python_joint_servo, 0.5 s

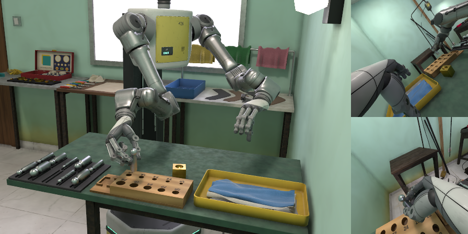R joints 33 -8 59 103 -18 -61 58, 592 -590 901, 79 5 -61, -7 -98 -17, 13, tips 16 37 134, 25 67 136, 6 67 134, -11 46 60. L joints 53 1 -34 65 69 -46 -39, 716 -213 928, 13 -48 -87, -24 84 -49, 93, tips 10 4 133, 25 -106 136, 6 -106 136, -11 -107 132. Torso joints 768. Base. Camera 1356 -1152 1303, -69 66 -28, 69 73 2
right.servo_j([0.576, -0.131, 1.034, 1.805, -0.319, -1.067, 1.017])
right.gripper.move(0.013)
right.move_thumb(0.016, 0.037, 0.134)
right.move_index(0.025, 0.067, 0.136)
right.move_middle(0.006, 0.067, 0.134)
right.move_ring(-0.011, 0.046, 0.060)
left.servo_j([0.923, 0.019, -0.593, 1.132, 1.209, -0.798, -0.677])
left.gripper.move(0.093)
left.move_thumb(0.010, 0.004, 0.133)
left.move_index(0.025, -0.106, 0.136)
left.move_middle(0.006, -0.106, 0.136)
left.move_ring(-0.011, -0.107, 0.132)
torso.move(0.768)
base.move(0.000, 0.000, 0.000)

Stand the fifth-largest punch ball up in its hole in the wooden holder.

right.servo_j([0.378, -0.074, 0.730, 1.677, -0.151, -0.716, 1.210])
right.gripper.move(0.000)
right.move_thumb(0.018, 0.068, 0.120)
right.move_index(0.023, 0.049, 0.129)
right.move_middle(0.006, 0.054, 0.128)
left.gripper.move(0.094)
